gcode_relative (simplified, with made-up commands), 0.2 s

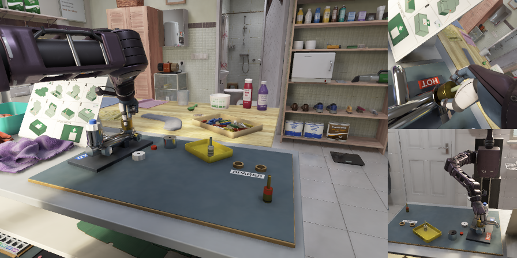R 651 -37 912, 0 -1 -100, 89 45 0, 33, tips 14 15 104, 22 60 105, 5 61 105, -8 35 47, -18 35 43. Base. Camera -88 -573 1155, 90 32 -30, 34 -94 -1

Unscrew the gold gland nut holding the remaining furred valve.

G91 G1 X0.0 Y0.0 Z0.0 A0.0 B0.0 C0.0 S20.2
M100 (thumb) -4.5 -43.3 18.9
M100 (index) 4.6 22.5 8.1
M100 (middle) 0.2 21.2 9.1
